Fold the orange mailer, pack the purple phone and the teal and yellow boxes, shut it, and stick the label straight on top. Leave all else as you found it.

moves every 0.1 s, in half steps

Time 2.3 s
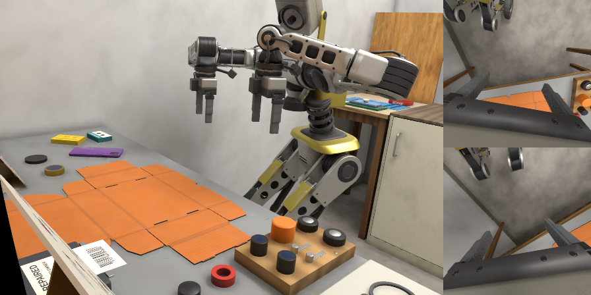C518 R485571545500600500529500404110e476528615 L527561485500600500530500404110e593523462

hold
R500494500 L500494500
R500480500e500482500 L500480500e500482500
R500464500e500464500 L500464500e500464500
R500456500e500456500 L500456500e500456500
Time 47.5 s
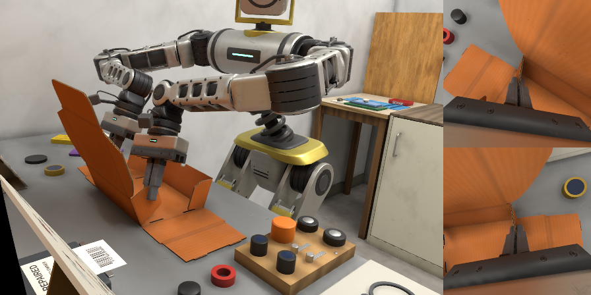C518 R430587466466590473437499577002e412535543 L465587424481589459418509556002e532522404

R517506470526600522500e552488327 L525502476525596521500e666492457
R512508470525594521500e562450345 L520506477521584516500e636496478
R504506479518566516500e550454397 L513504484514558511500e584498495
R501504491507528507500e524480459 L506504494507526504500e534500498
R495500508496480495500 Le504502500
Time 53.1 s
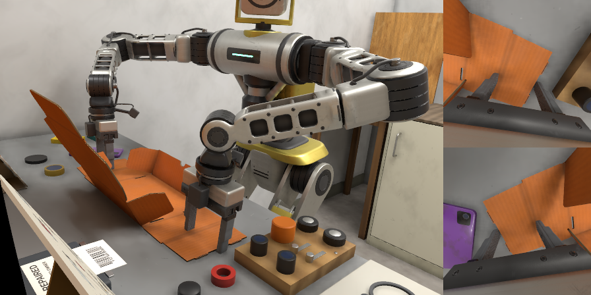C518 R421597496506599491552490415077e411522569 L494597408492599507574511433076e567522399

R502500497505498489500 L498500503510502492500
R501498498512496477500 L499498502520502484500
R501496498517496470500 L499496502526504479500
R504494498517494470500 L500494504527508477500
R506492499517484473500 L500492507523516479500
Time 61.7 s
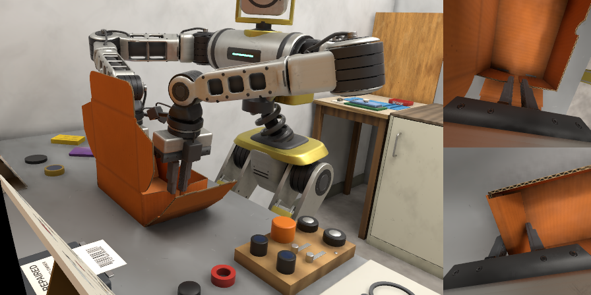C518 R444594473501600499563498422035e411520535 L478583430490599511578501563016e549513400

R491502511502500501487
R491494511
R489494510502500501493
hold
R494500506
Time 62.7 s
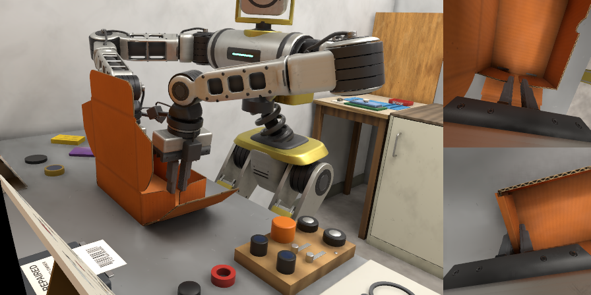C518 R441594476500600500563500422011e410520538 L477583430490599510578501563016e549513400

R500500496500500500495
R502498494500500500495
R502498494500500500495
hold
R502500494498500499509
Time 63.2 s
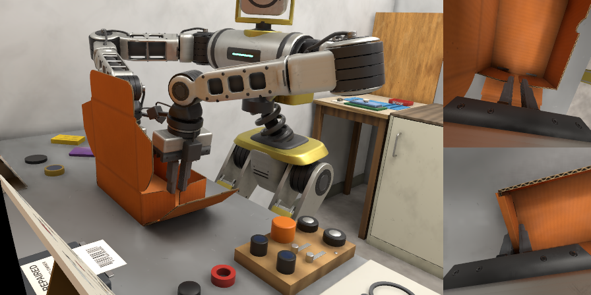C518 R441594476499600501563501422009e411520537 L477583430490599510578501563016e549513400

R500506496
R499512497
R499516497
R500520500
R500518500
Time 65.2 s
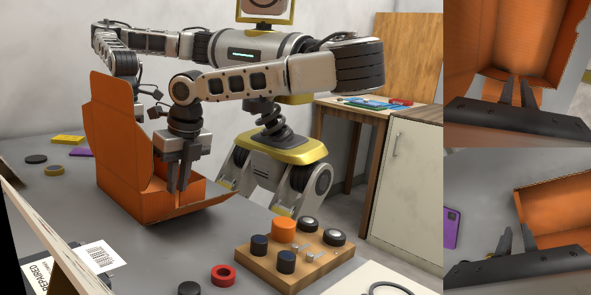C518 R439580478500600499563499423021e410513543 L477583430489599510578502563016e549513400

R497534501
hold
hold
hold
R497524501 L502478501502502497500
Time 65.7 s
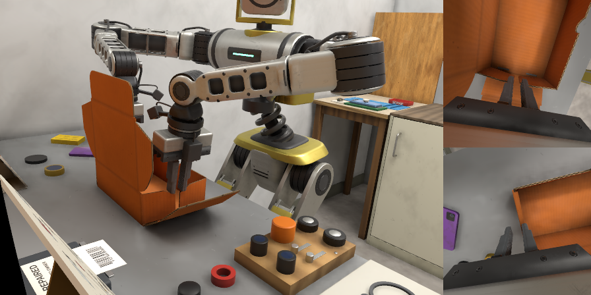C518 R439580478500600498563499423021e410514544 L477583430489599510578502563016e549513400

R497516501 L503438499502508497500
R497514501 L508414491501522503500e523462501
L517416480500540507500e538464501
L526438467498554511500
L530464460495564511500
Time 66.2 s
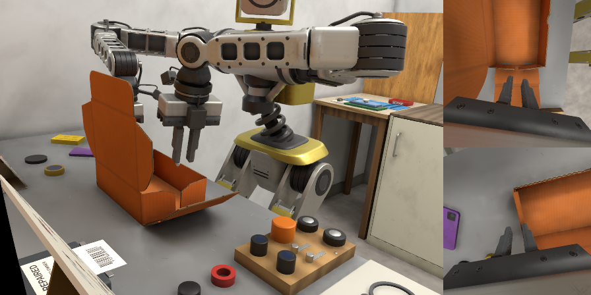C518 R439580478500600499563499423021e410513544 L482564426488598513592506539018e557506400

L532488458494570510500
L533502457494570510500
L534510455494570510500
L533510457492572512500
L533512457491572511500
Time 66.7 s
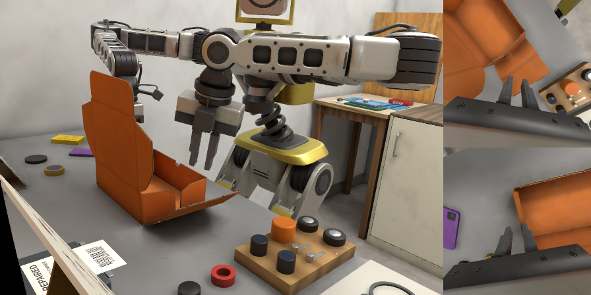C518 R439580478500600500563499423021e410513544 L491564415487598515595517473018e570510400

L533510457491570511500e534506506
L532510461494566510500
L528510463495558508500
L518508476496540507500
L508504488496520502500
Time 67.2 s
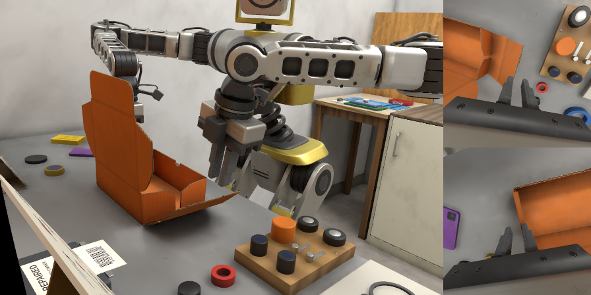C518 R439580478500600500563499423021e410513544 L499566405486598517564521426018e578513401

hold
L499500497500502500500
L498500499
hold
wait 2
L498502499
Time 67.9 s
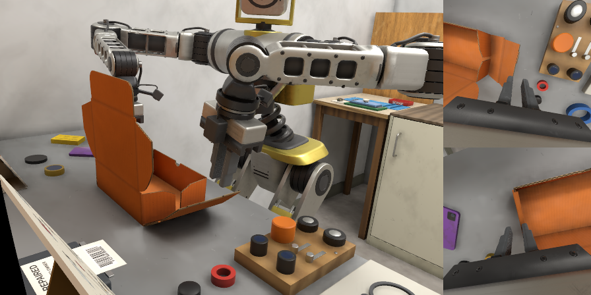C518 R439580478500600500563499423021e410513544 L499566404487598516562521424018e579513401

hold
L498502499
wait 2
L505532492
L510562485
L504574491
L493566507
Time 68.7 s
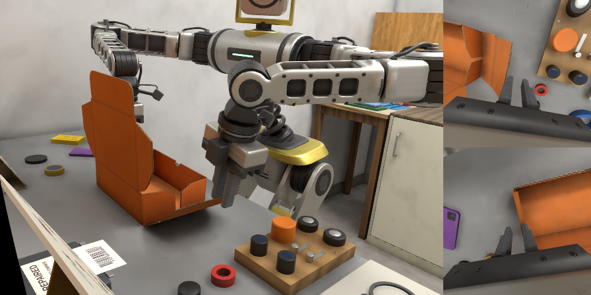C518 R439580478500600500563499423021e410513544 L500577403487598516562521424018e579516401

L474520529503500502500
L460470548507500504506e474484495
L452452557504500505500
L452456557503500502526
L448468559
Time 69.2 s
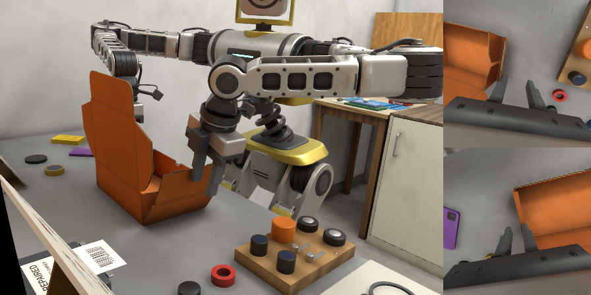C518 R439580478500600500563499423021e410514544 L490572415484597520561525425046e571514399

L444482564502500501509
L443500566
L447516564500500500500
L453540555
L462560544500500500500e442516505
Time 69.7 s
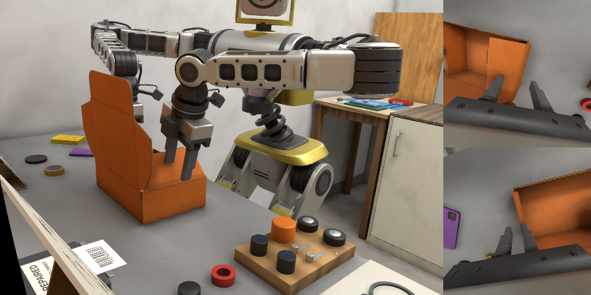C518 R439580478500600500563500423021e410514544 L478572431484597520561525425054e554515399

L478568526494500494500
L492568509486500489500
L499562497479500484500
L506552490477500480488
L506544490482500484500
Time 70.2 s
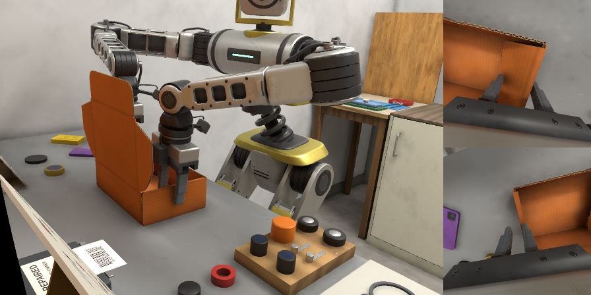C518 R439580478500600499563499423021e410514544 L474590435495600506563508423047e540518401

L506538490488500490488
L508522488
L508506488498500499490
L509496487498500499487
L509496487
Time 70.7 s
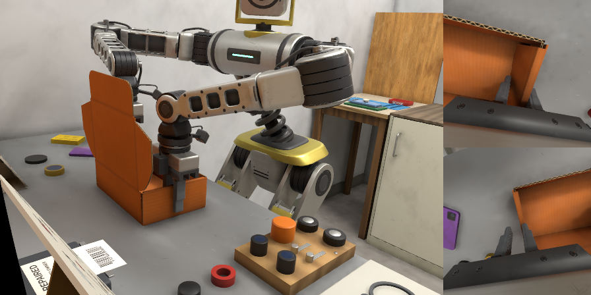C518 R439580478500600499563499423022e410514544 L476595433499600501563501422026e538519402

L506498490498500499493
hold
hold
L503500495497500498490
L503500495497500498490
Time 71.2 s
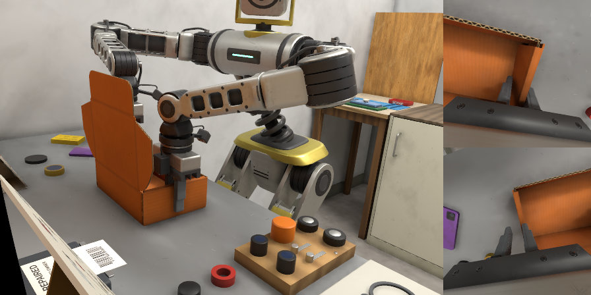C518 R439580478500600499564499423022e410514544 L477594432499600501563501423019e539519402

L499500497498502499491
L499500497499502497491
L498500499498500499492
L497500501498500499494
L496498502500502500495
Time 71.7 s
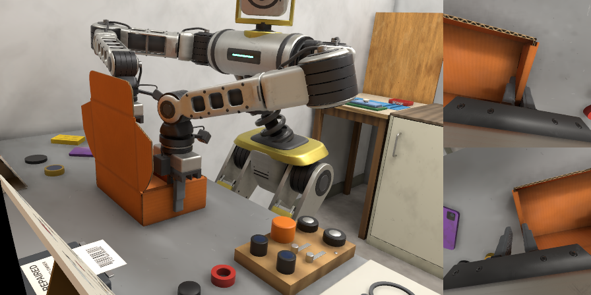C518 R439580478500600499563499423021e410514544 L477594431500600500563500423009e539518402

hold
hold
L496506502500500500509
L497514501
L499518502
L500520500
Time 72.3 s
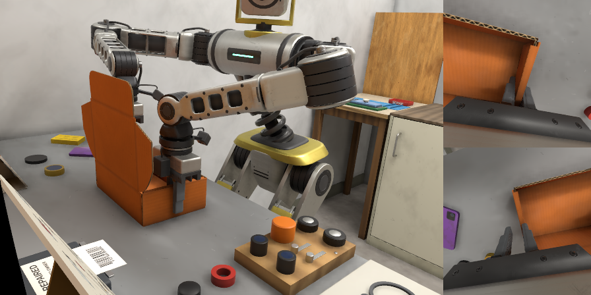C518 R439580478500600499563499423022e410514544 L477595431500600500564500423010e539519402

L500518500
hold
hold
hold
hold
L499504502500502500512
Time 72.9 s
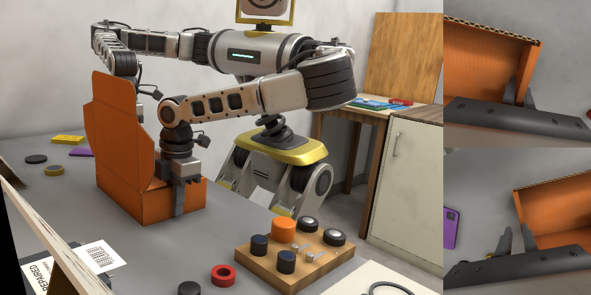C518 R439580478500600499563499423022e410514544 L477597431500600500563500423009e539520402

L499496502
L500462500
L498424499
L498410499
L501418498e509454501
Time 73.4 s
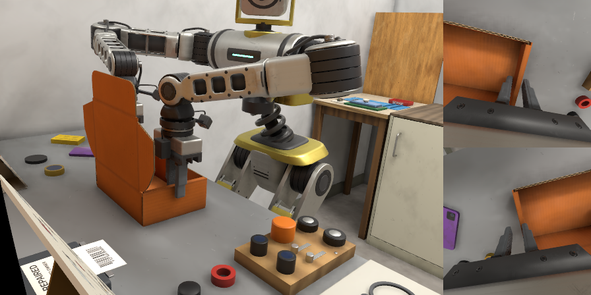C518 R439580478500600499563499423022e410514544 L477583431499600500563500422021e541513401

L508456491
L514496483
L510522485
L502530494
L498532499
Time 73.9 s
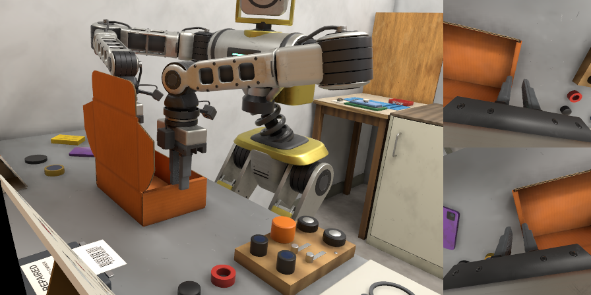C518 R439580478500600499563499423022e410513544 L479580429499600500563500422021e544511401

L501534498
L501534498
L502534497
hold
hold
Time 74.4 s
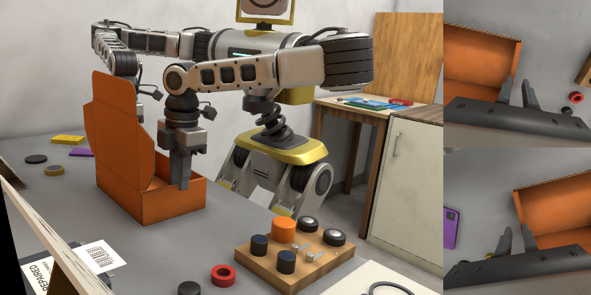C518 R439580478500600499563499423022e410514543 L479580429498600500563501422021e545512400

R496476507503502499503 L502492497499496497500
R489442517503506499517 L504454493500490496500
R475446543502516501500 L506434487501472498500
R463478569502526501515e497488582 L513442480504452500500
R454500580500532500500e503500595 L515460474507440500500
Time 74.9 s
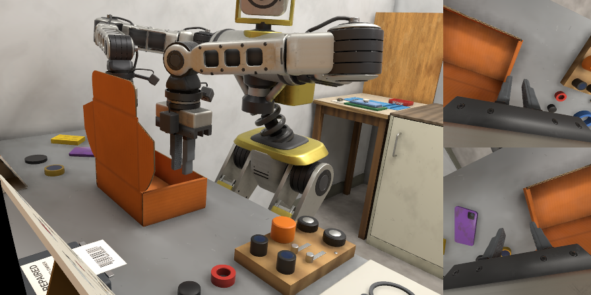C518 R434571487500600500554500416054e409510555 L481570426500600503578502437021e549507400

R452506581500534500515e510504599 L518472471508434498500
R452510581500532500500 L519478470508432498500
R454510580502532501515 L518480469508430498500
R452510581502532501500 L518480469508430498500e536492499
R452508581500532500515 L518478469507432500500e539486502
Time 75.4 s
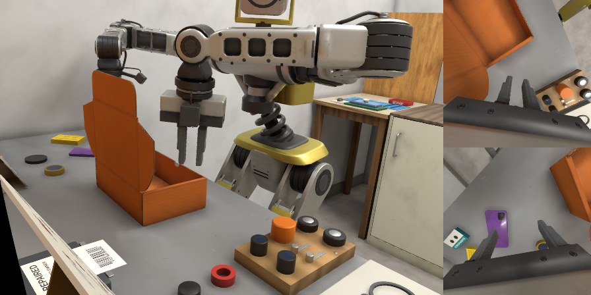C518 R420574510500600500525500403084e415513582 L486563417497599510600503498021e559505400

R454508580500532500500 L518478469507432500500
R457508574502530501500 L517480470510432499500
R472506546502518501500 L517480470508436498500
L515482474506444499500
L509490482504462500500
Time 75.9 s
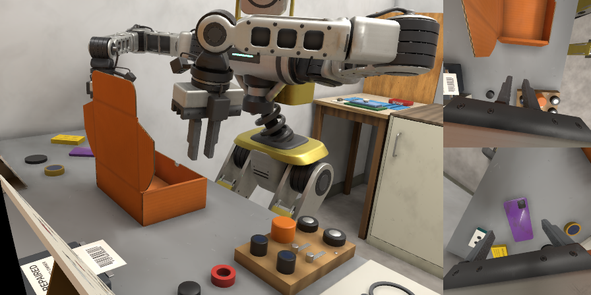C518 R412575525500600500504500400099e423516596 L490557409490599513583501556021e568504400

L504496491503482499500
R500500500
hold
L500502500500500500500
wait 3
L502500501
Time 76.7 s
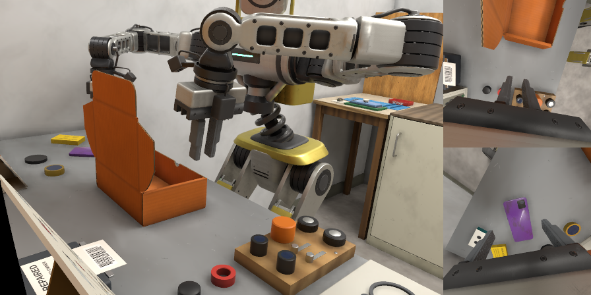C518 R412575525499600500505500400099e422516596 L491556408489598514578500563021e569504400

hold
hold
hold
R484534499
R471566498
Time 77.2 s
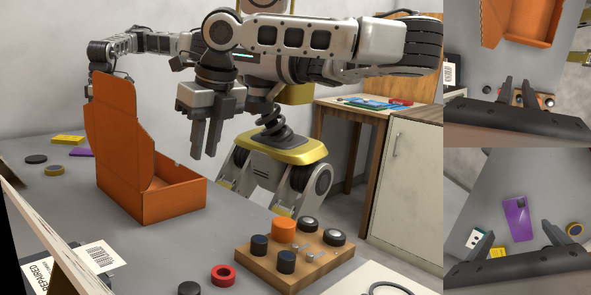C518 R410580525500600500505500400099e422517596 L491556408489598514578500563021e569504400

R472580499 L500500500
R481578500
R491566499
R498550499
R500528500
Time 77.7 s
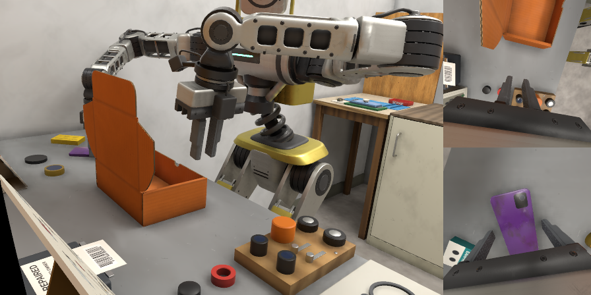C518 R406597524500600500505500400099e420520592 L491556408489598514578500563021e569504400

R500510500
R500502500
hold
R500500500500500500495
hold
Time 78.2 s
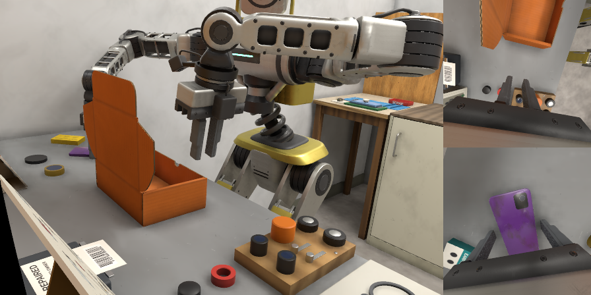C518 R406598524499600500505500400094e419520591 L491556408489598514578500563021e569504400

R500500500500500500495
hold
R500500500500500500495
hold
R500500500500500500495
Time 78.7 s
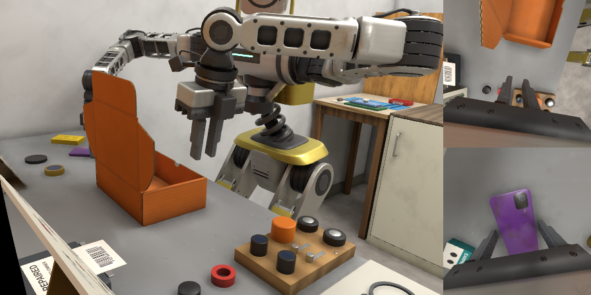C518 R406598524499600500505500400079e419520591 L491556408489598514578500563021e569504400

hold
R500500500500500500495
hold
R500500500500500500495
hold
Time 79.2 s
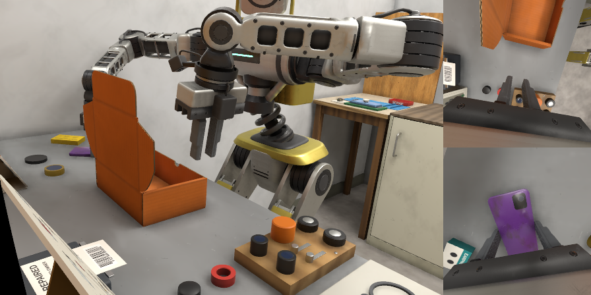C518 R406598524499600500505500400071e419520591 L491556408489598514578500563021e569504400

R500500500500500500495
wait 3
R500456500
R501412498500502500500
R510398488500506500500
R523410472501510498500e493478486
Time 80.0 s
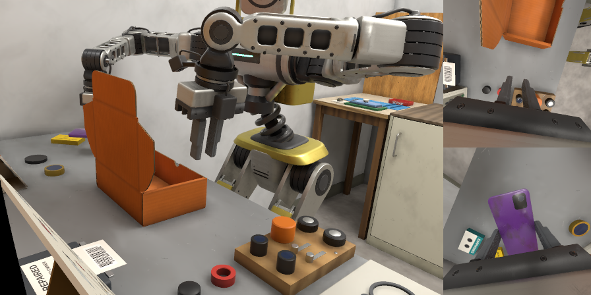C518 R408581523500600500501500400071e421518594 L491556408489598514578500563021e569504400

R538438448501518498500e478474460
R553464429500526500500
R561484420500530500500
R562492419498532499500
R564496420498532499500
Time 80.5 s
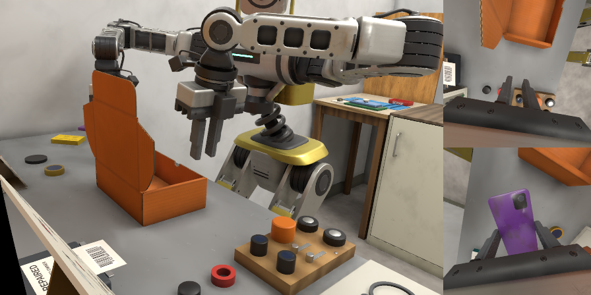C518 R423574503500600500475500403071e413512576 L491556408489598514578500563021e569505400

R564498420500530500500
R562498419500530500500e486484400
R560496417498532499500
R562496419497532501500
R562496419499532502500
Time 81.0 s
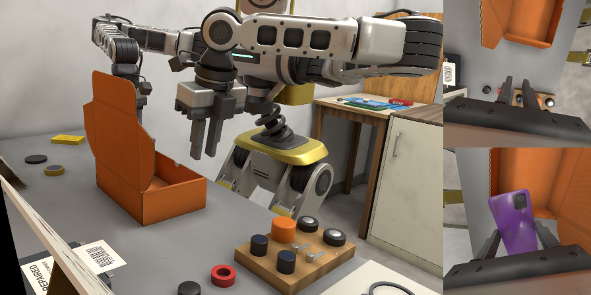C518 R440573480500600500448500414071e410509547 L491556408489598514578500563021e569505400

R562496419500532500500
R562496419498530499500
R561498420498530499500e535490406
R559506424500530500500e539496411
R546534439500524500500e535516427
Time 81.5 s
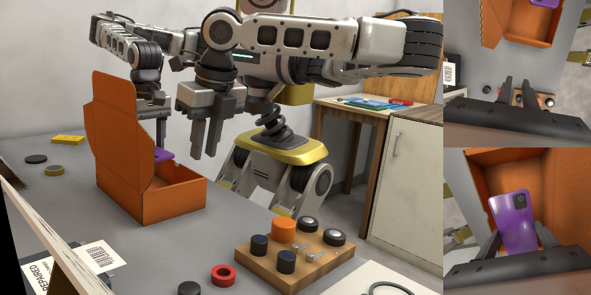C518 R457574458500600501426501433071e418508520 L491556408489598514578500563021e569505400

R532566458498516499500 Le502494501
R515588481
R503594495
R499578502
R499550502
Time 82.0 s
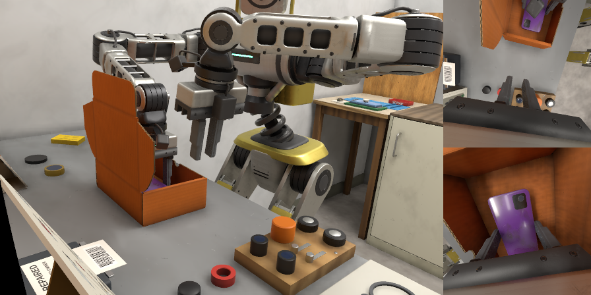C518 R460595454500600500423501437071e422519512 L491556408489598514578500563021e569504400

R499522502
hold
hold
R500502500500500500514
hold
hold
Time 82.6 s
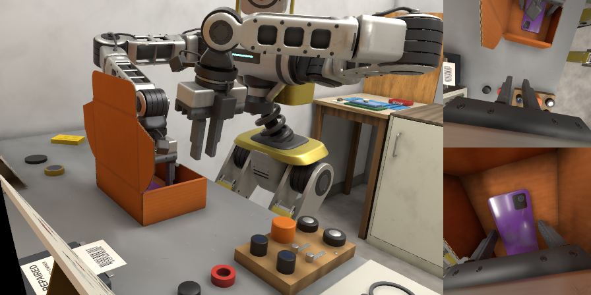C518 R460598454500600500423500437085e422521511 L491556408489598514578500563021e569504400

hold
R500476500
R500434500
R497406505499502502500
R492402512500504500500
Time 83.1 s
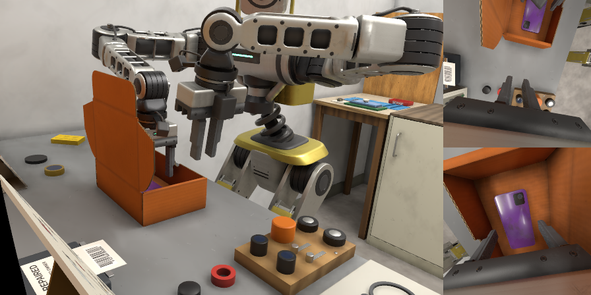C518 R460585454500600500422500437085e421514513 L491556408489598514578500563021e569504400

R482422531500512500503
R465454558500524500500
R454480580500530500503
R449494586501534498500
R449500586503534499503
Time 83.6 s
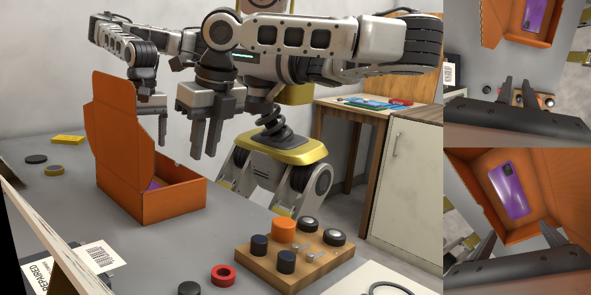C518 R450573471500600499410500456089e413508532 L491556408489598514578500563021e569504400

R448502588502534501500
R448502588502534501500e486496607
R449502586500534500500
R449502586500534500504
R449502586503534499500
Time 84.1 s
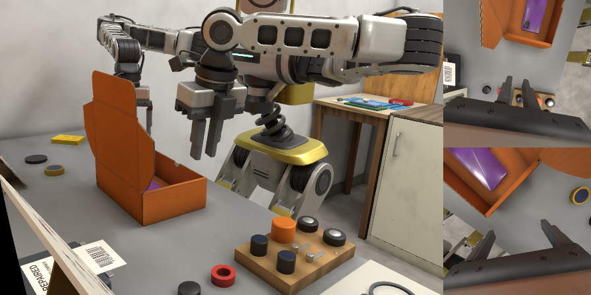C518 R436574495500600499401500488096e410509562 L491556408489598514578500563021e569504400

R449502586503532499500
R448502588502532501500
R448502588500534500505
R449502586500534500500
R448500585502534501500
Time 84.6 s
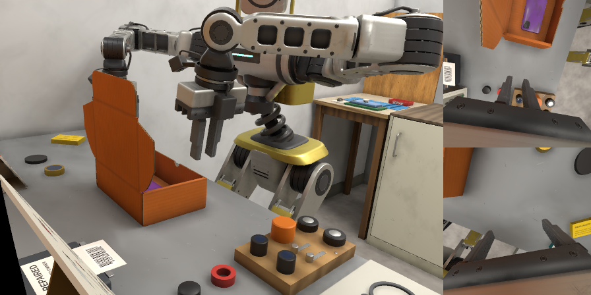C518 R423574517500600500401500517101e420515592 L491556408489598514578500563021e569504400

R446500587502534501500
R448502588500534500504
R449502586500534500500
R448502585502534501500e555522547
R449502586502534501500
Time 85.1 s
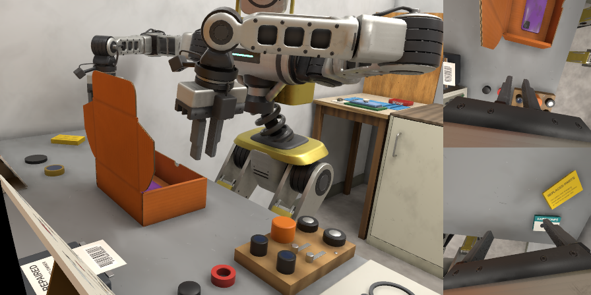C518 R407575544500600500414500551105e436520611 L491556408489598514578500563021e569504400

R451500583500532500504
R454502580502530501500
R463502562502524501500
R478500534502514501500
R491500513
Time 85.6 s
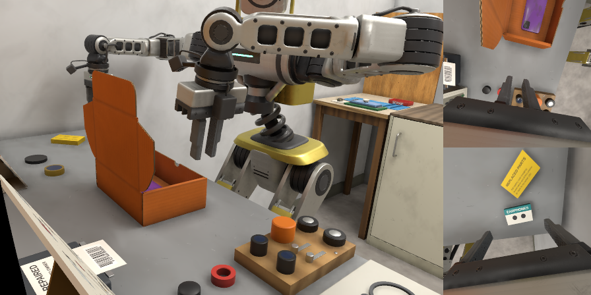C518 R397575562500600500429500570109e444523617 L491556408489598514578500563021e569504400

R498500503
R500500500500500500500
hold
hold
R498534496
R494566494e493502496
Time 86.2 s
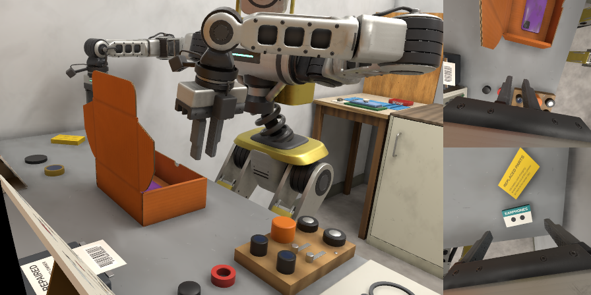C518 R396580562500600500429500570109e444523616 L491556408489598514578500563021e569504400

R495578497e492502495
R497574498e490498494
R498562499
R498544499
R500524500
